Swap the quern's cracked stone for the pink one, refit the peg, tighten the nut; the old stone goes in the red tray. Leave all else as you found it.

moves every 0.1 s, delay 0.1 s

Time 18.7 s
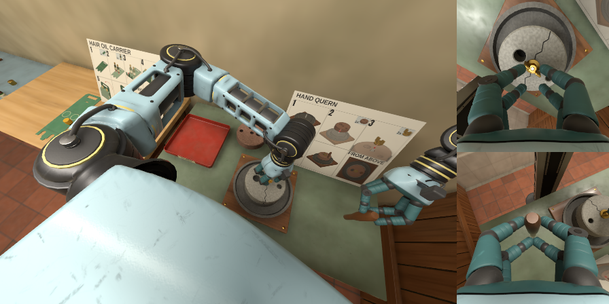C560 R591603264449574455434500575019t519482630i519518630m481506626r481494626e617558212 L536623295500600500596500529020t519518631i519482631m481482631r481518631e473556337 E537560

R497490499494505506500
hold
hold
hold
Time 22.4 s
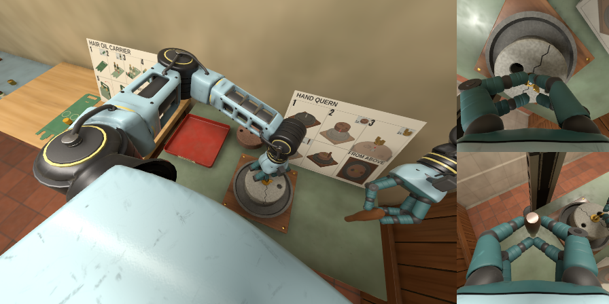C560 R590599264441566453438501579020t519482630i519518630m481507626r481494626e617555213 L535629300500600500596500529000t501500632i519487606m481488606r481513605e470559337 E537560

L491502496
L491500494
L492499493
L493500491
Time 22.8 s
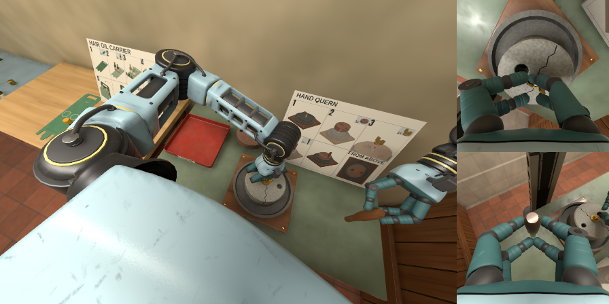C560 R590599264441566453438501579020t519482630i519518630m481507626r481494626e617555213 L533630299500600500596500529000t501500632i519487606m481488606r481513605e468559337 E537560

L493500487t500498500
L494500482t499498500
L498500476
L504501470t498494497
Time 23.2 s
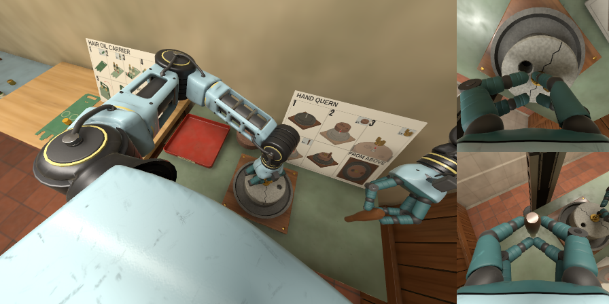C561 R590599264441566453438501579020t519482630i519518630m481507626r481494626e617555212 L531629296501600501596499530003t504506636i519487606m481488606r481513605e468559336 E537560

L514502471t495493496
L524501480t493493495
L528499501t496497498
L524500519t497500499
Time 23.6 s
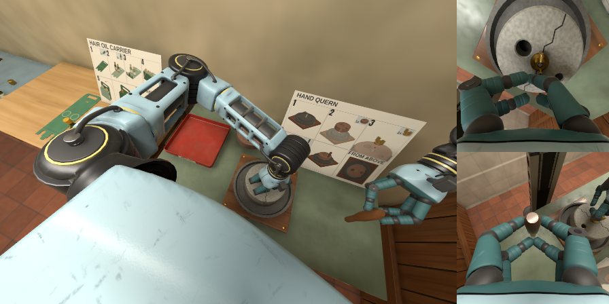C560 R590599264441566454438500579020t519482630i519518630m481507626r481494626e618555214 L536630290500600501596500529000t501496631i519487606m481488606r481513605e476561336 E537560

L511500530t498500499
L496500533
L482500524t498502500
L472499512t498502500e473493507
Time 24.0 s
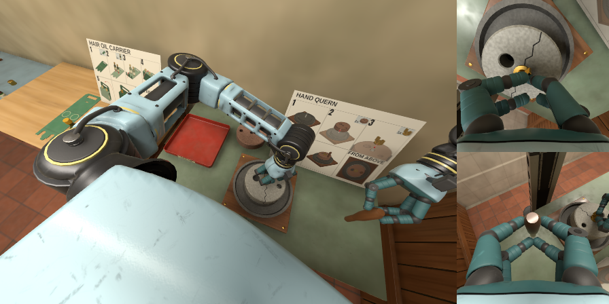C560 R590599264441566453438500579020t519482630i519518630m481507626r481494626e617555214 L540630299500600500596500529000t501495631i519487606m481488606r481513605e475560336 E537560

L471499496t498502499
L475499482t498502499
L487500472t499502499
L500500467t498500499
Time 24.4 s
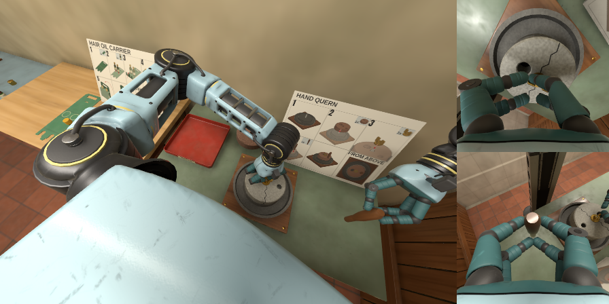C560 R590599264441566453438501579020t519482630i519518630m481507626r481494626e617555213 L531630297501600500596499529000t501501633i519487606m481488606r481513605e468559337 E537560

L515499473t498498498
L525499484
L527499501t498500499
L524500516t498502500
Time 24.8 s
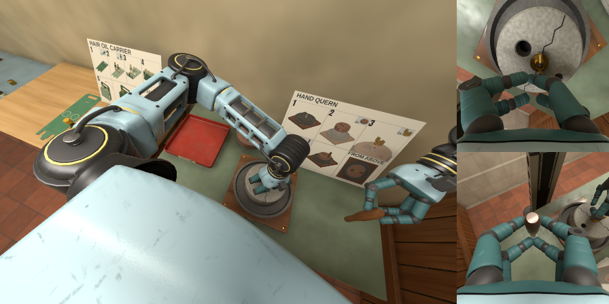C560 R590599264441566453438501579020t519482630i519518630m481507626r481494626e618555213 L535630290500600500596500529000t502497631i519487606m481488606r481513605e476561336 E537560

L512500528t498504501
L499500533
L484499526t498504501
L473499514
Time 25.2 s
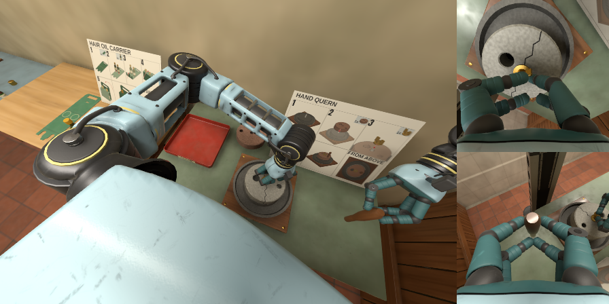C560 R590599264441566453438500579020t519482630i519518630m481507626r481494626e617555214 L540630299500600500596500529000t501500632i519487606m481488606r481513605e476560336 E537560

L470499497
L474500483
L486500472
L498500468
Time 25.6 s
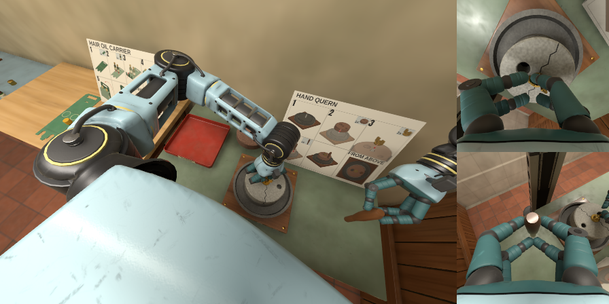C560 R590599264441566453438501579020t519482630i519518630m481507626r481494626e617555213 L532629297501600500596499529001t501504634i519487606m481488606r481513605e468560337 E537560

Ri500481492m500494498 L513499472t498496498
L524499482t498497499
L528499499t498499499
L525500514
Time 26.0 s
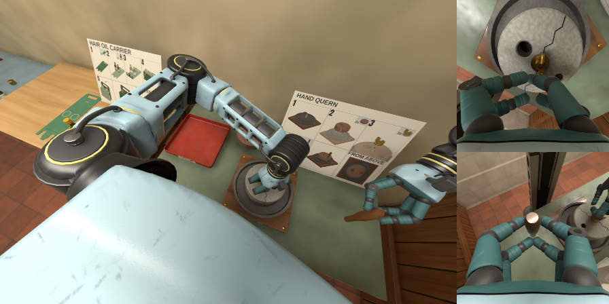C560 R590599264441566453438501579020t519482630i519518630m481506626r481494626e618555213 L535629290500600500596500529000t501497631i519487606m481488606r481513605e475561336 E537560

L514500527t498501500
L501500532t498503500
L485500527t498503501e477493507
L474499516t498505501
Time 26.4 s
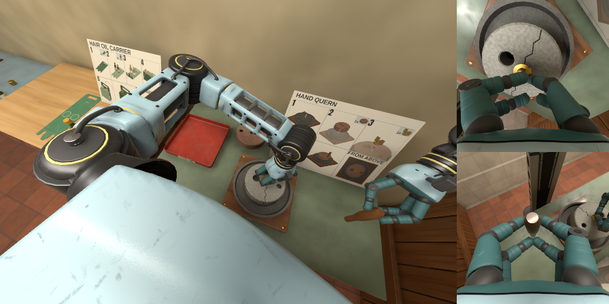C560 R590599264441566454438500579020t519482630i519518630m481506627r481494626e617555214 L540629298500600500596500529000t501497631i519487606m481488606r481513605e476561336 E537560

L470499500
L473499485t499503500
L484500473
L497500467t499498498
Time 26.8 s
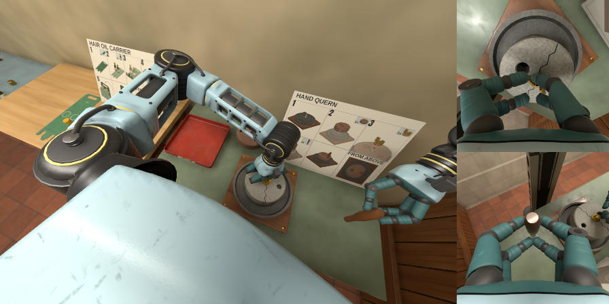C560 R590599264441566453438501579020t519482630i519518630m481506627r481494627e617555213 L532629298501600500596499529002t501505634i519487606m481488606r481513605e468559337 E537560

L512500470t499496498
L523499480t499496498
L528499497
L526499513
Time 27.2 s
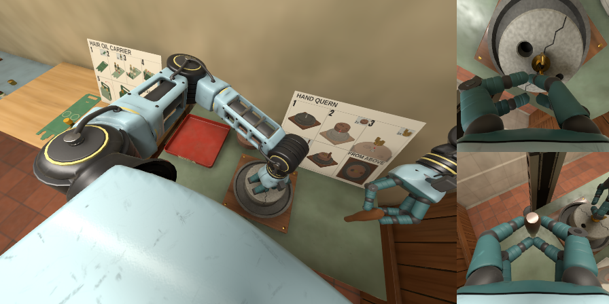C560 R590599264441566453438501579020t519482630i519518630m481506627r481494627e618555213 L534629290500600500596500529000t501498632i519487606m481488606r481513605e475561336 E537560

L515499525
L503499531
L491500526t498504501
L484500517
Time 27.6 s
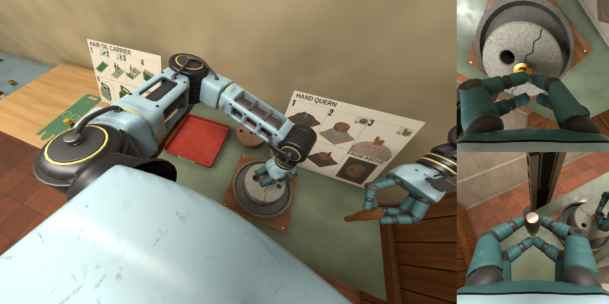C560 R590599264441566453438500579020t519482630i519518630m481506627r481494627e617555214 L540629298500600500596500529000t501498632i519487606m481488606r481513605e476561336 E537560

L486497507
L493493501
L497487495500501500500
L497482490500502500500
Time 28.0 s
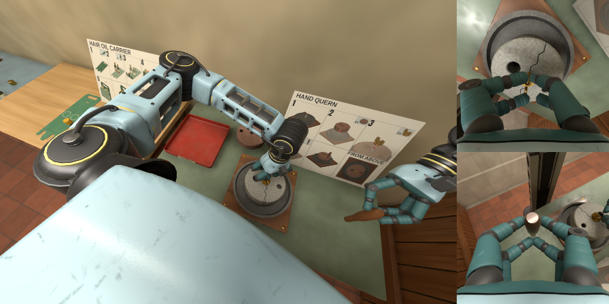C560 R590599264441566453438501579020t519482630i519518630m481506627r481494627e617555213 L537628300501600500596499529000t501502633i519487606m481488606r481513605e471560337 E537560

L495484487500505500500t499497498
L495489487500508500500
L496494491t500499499
L498498495500504501500
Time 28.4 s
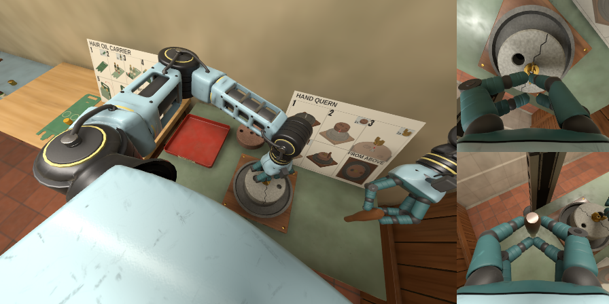C560 R590599264441566453438501579020t519482630i519518630m481506627r481494627e617555213 L536623297501600500597499523000t501499632i519487606m481488606r481513605e471558337 E537560

hold
hold
hold
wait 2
L498499500
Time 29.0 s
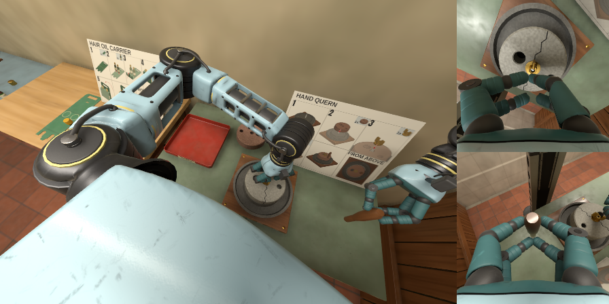C560 R590599264441566453438501579020t519482630i519518630m481506627r481494627e617555213 L536623296500600500598500521000t501500632i519487606m481488606r481513605e472558337 E537560

L497500501
hold
L498500500
hold
hold
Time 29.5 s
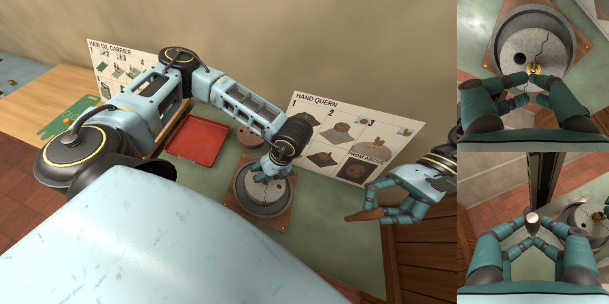C560 R590599264441566453438501579020t519482630i519518630m481506627r481494627e617555213 L535623296500600500598500521000t501500632i519487606m481488606r481513605e472558337 E537560

Lt500503501i500499502m500498502r500501502
Lt504517505i500490513m500489513r500511514
Lt510539506i500471524m500470524r500530525
Lt514553502i500459524m500459524r500542524
Lt512548495i500456514m500456514r500544514
Lt507528495i500470504r500530504
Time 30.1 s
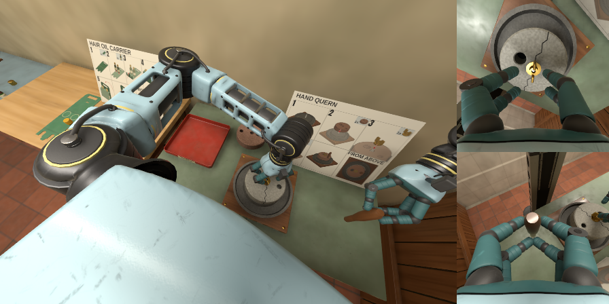C560 R590599264441566453438501579020t519482630i519518630m481506627r481494627e617555213 L535623296500600500598500521052t510533638i519465627m481465627r481535627e472558337 E537560

Lt505516494
Li500493499m500493499r500507499
hold
L499501499500502499500t500491500i500511500m500511500r500489500
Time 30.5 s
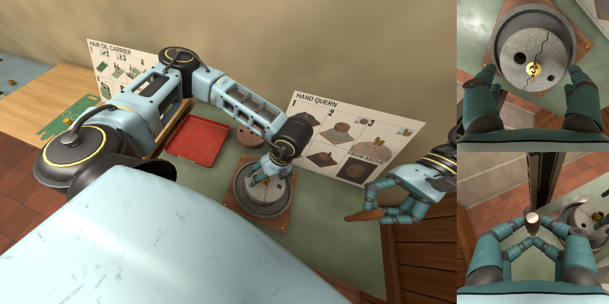C560 R590599264441566453438501579020t519482630i519518630m481506627r481494627e617555213 L535623296500600500598500521112t518564632i519435631m481435631r481565631e472558337 E537560

L499504499500505499500t500488500r500488500
L500507499500508500500t500488500m500512500
L500509500500509500500t500490499i500510499m500510499r500490499
L500509500500507500500t500489500i500510500m500511500r500490500
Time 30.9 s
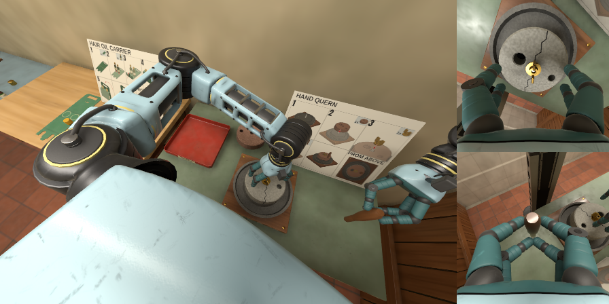C560 R590599264441566453438501579020t519482630i519518630m481506627r481494627e617555213 L535624296500600500598500518095t519556632i519444632m481444632r481556632e472558337 E537560

L499508500t500489500i500511500m500511500r500489500
L499507499t500488500i500511500m500512500r500489500
L499506499t500488500i500511500m500511500r500489500
L499506499t500488500i500511500m500511500r500489500
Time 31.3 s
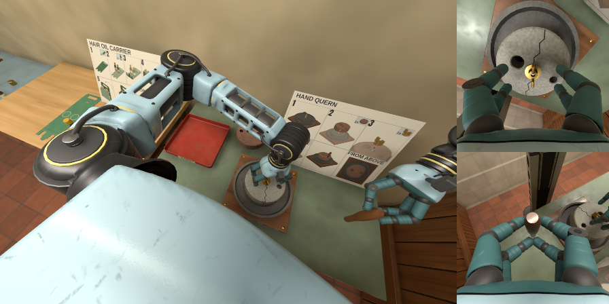C560 R590599264441566453438501579020t519482630i519518630m481506627r481494627e617555213 L536627296500600500599500510069t519541631i519456631m481457631r481544631e472559337 E537560

L499506499t500488500i500511500m500512500r500489500
L499505499t500495500i500505500m500505500r500495500
Lt500495500i500505500m500505500r500495500
L499501500t500495500i500506500m500505500r500495500
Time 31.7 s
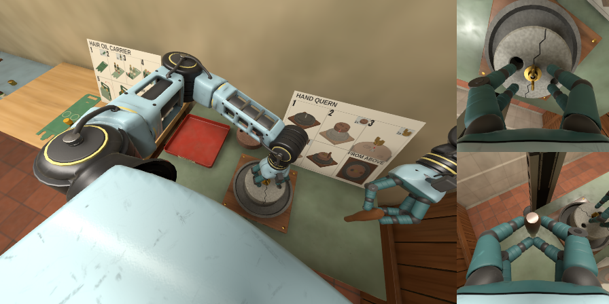C560 R590599264441566453438501579020t519482630i519518630m481506627r481494627e617555213 L536629296500600500599500510046t519529631i519467631m481468631r481534632e472560336 E537560

Lr500495500
L499500500t500494500i500506500m500506500r500494500
Lt500494500i500506500m500506500r500494500
Lt500494500i500506500m500506500r500494500
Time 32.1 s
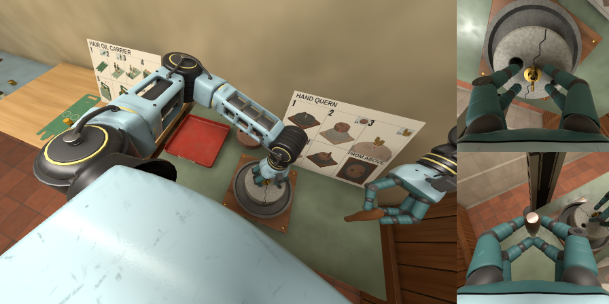C560 R590599264441566453438501579020t519482630i519518630m481506627r481494627e617555213 L536630296500600500599500510034t519523631i519473632m481473631r481528632e472561336 E537560

Lt500494500i500506500m500506500r500494500
Lt500494500i500506500m500506500r500494500
Lt500494500i500506500m500506500r500494500
Lt500494500i500506500m500506500r500494500
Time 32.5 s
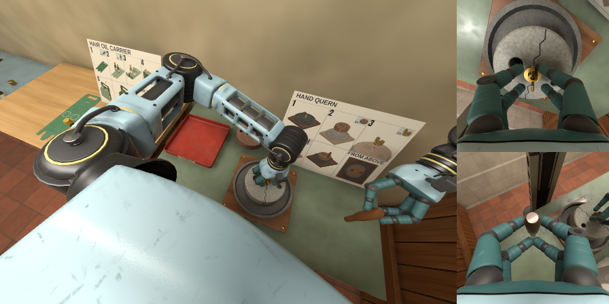C560 R590599264441566453438501579020t519482630i519518630m481506627r481494627e617555213 L536630296500600500599500510020t519515631i519479632m481480631r481521632e472561336 E537560

Li500506500m500506500r500494500
Li500506500m500506500r500494500
Li500506500m500506500r500494500
Lt500498499i500503499m500503499r500497499
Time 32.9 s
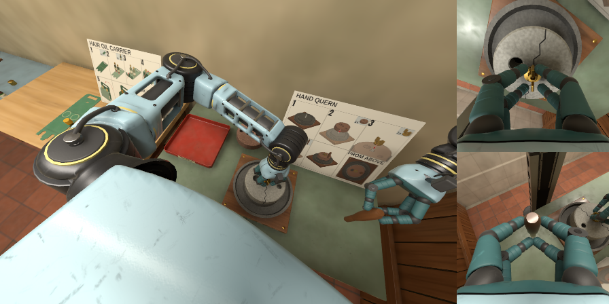C560 R590599264441566453438501579020t519482630i519518630m481506627r481494627e617555213 L536630296500600500599500510008t519510631i519486632m481487631r481515632e472561336 E537560

Lt500500499i500503500m500502500r500496500
Lt500499500i500506500m500506500r500494500
Li500505500m500505500
Rt500511497i500480491m500494497 Lt500500501i500501500m500501500r500494500
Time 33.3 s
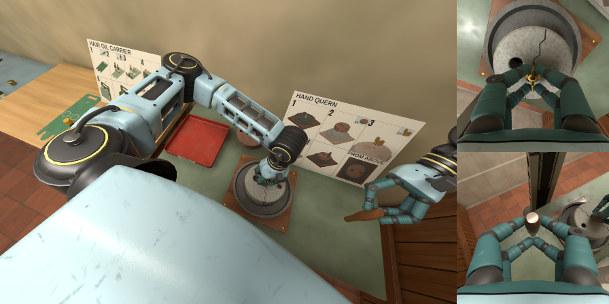C560 R590599264441566453438501579020t519482630i519518630m481506627r481494627e617555213 L536630296500600500599500510003t519510631i519490631m481490632r481510631e472561336 E537560

Lt500495498i500508496m500508496r500492496
Lt500489494i500517491m500517491r500483491
Lt500484491i500525485m500525485r500476485
L499500499500496500500i500524486
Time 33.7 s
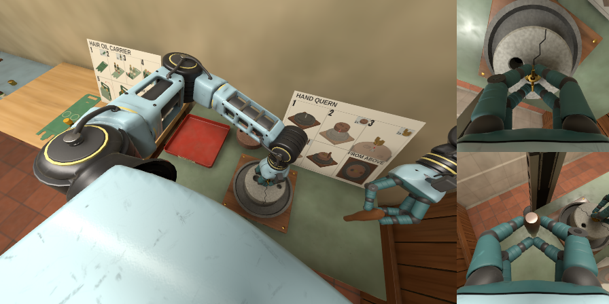C560 R590599264441566453438501579019t519481631i519517630m481506627r481494627e617555213 L536630296500600500599500510000t519508631i519492631m481492631r481508631e472561336 E537560

L499500499500488500500t500486493m500524486e501499500
L499499499500475500500i500523487
L499499499500458500500
Rt500512496i500482493 L499499499500445500500
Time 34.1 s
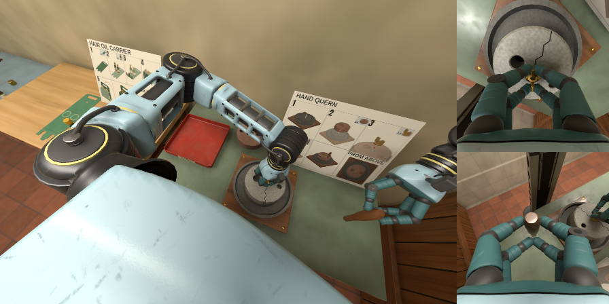C560 R590599264441566453438501579019t519481631i519517630m481506627r481494627e617555213 L536630296500600500596500528000t519508630i519493631m481492631r481507631e472560336 E537560

L499499499500436500500
L499499499500434500500
L499499499501433500500
L499499499501440500500e499507499
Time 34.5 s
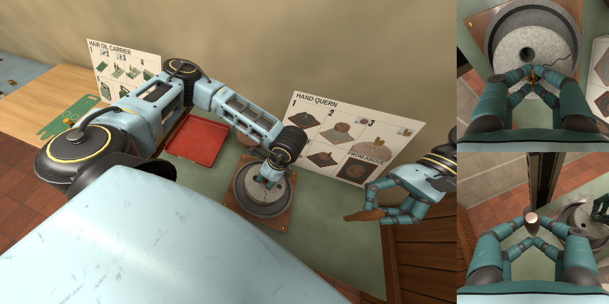C560 R590599264441566453438501579020t519481631i519517630m481506627r481494627e617555213 L536630296500600500553500585000t519508630i519493631m481492631r481507631e471564336 E537560

L499499499500453500500
L499499500500469500500
L499498500500483500500
L499497500
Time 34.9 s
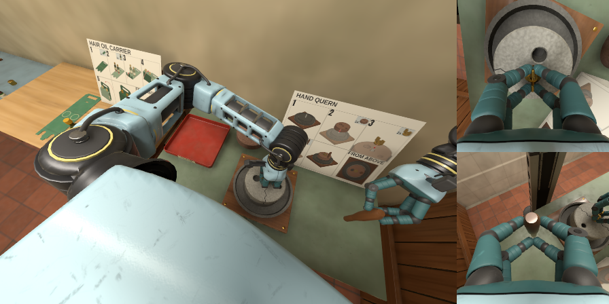C560 R590599264441566453438501579020t519481631i519517630m481506627r481494627e617555213 L536630296500600500504500600000t519508630i519493631m481492631r481507631e471566336 E537560

hold
hold
hold
L499494499
L497488501
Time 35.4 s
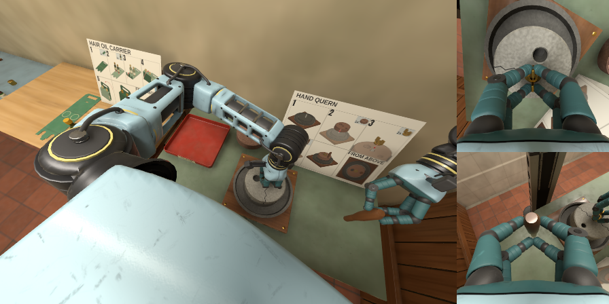C560 R590599264441566453438501579020t519481631i519517630m481506627r481494627e617555213 L536629296500600500500500600000t519508630i519493631m481492631r481507631e471566336 E537560

L489482508500501500500
L477482517500504500500
L461489529500511500500
L449497539500520500500
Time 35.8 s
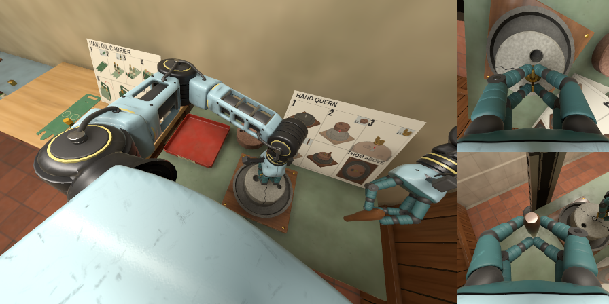C560 R590599264441566453438500579020t519481631i519517630m481506627r481494627e617555213 L533624298500600500501500600000t519508630i519493631m481492631r481507631e467563337 E537560

L441503546500529500500
L438507548500535500500
L440516546500538501500e430489484
L446528541500539501500e442491482
